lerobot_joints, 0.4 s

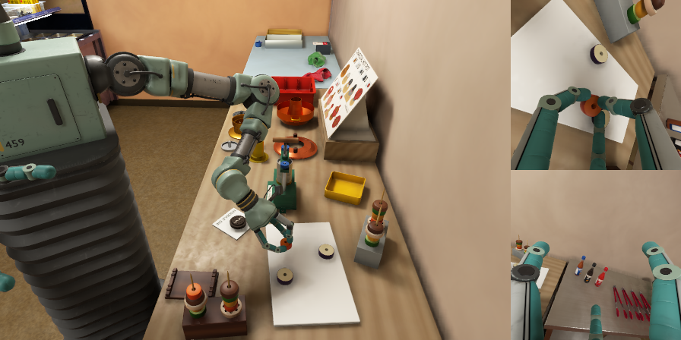R joints 46 20 -23 136 70 -83 140, 500 -5 506, 63 77 -7, 76 -63 -14, 142, tips 0 -82 147, 71 41 147, -71 41 147. L joints 20 76 -69 123 29 -88 -39, 365 497 77, 51 46 -73, 54 48 69, 21, tips 0 12 141, 21 -5 145, -21 -5 145. Torso joints 480. Base. Camera 886 129 764, -73 38 -57, 47 88 -2
{"right_j1.pos": 46.4, "right_j2.pos": 19.8, "right_j3.pos": -23.0, "right_j4.pos": 135.6, "right_j5.pos": 70.1, "right_j6.pos": -83.0, "right_j7.pos": 139.9, "right_grip.pos": 100, "right_thumb_x.pos": 0.0, "right_thumb_y.pos": -81.8, "right_thumb_z.pos": 146.7, "right_index_x.pos": 70.7, "right_index_y.pos": 40.8, "right_index_z.pos": 146.7, "right_middle_x.pos": -70.7, "right_middle_y.pos": 40.8, "right_middle_z.pos": 146.7, "left_j1.pos": 20.3, "left_j2.pos": 76.4, "left_j3.pos": -69.0, "left_j4.pos": 123.3, "left_j5.pos": 28.6, "left_j6.pos": -88.1, "left_j7.pos": -38.9, "left_grip.pos": 15, "left_thumb_x.pos": 0.0, "left_thumb_y.pos": 11.6, "left_thumb_z.pos": 141.4, "left_index_x.pos": 21.5, "left_index_y.pos": -4.6, "left_index_z.pos": 145.2, "left_middle_x.pos": -21.2, "left_middle_y.pos": -5.3, "left_middle_z.pos": 144.9, "t1.pos": 479.8, "forward.pos": 0.0, "left.pos": 0.0, "turn_left.pos": 0.0}

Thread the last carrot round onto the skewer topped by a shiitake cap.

{"right_j1.pos": 46.3, "right_j2.pos": 19.8, "right_j3.pos": -23.0, "right_j4.pos": 135.6, "right_j5.pos": 70.1, "right_j6.pos": -83.0, "right_j7.pos": 139.9, "right_grip.pos": 100, "right_thumb_x.pos": 0.0, "right_thumb_y.pos": -81.8, "right_thumb_z.pos": 146.7, "right_index_x.pos": 70.7, "right_index_y.pos": 40.8, "right_index_z.pos": 146.8, "right_middle_x.pos": -70.7, "right_middle_y.pos": 40.8, "right_middle_z.pos": 146.8, "left_j1.pos": 30.5, "left_j2.pos": 83.7, "left_j3.pos": -61.5, "left_j4.pos": 119.4, "left_j5.pos": 49.1, "left_j6.pos": -84.6, "left_j7.pos": -50.7, "left_grip.pos": 4, "left_thumb_x.pos": 0.0, "left_thumb_y.pos": 11.4, "left_thumb_z.pos": 140.7, "left_index_x.pos": 3.4, "left_index_y.pos": -2.4, "left_index_z.pos": 137.7, "left_middle_x.pos": -4.3, "left_middle_y.pos": -2.6, "left_middle_z.pos": 138.0, "t1.pos": 479.8, "forward.pos": 0.0, "left.pos": 0.2, "turn_left.pos": 0.0}
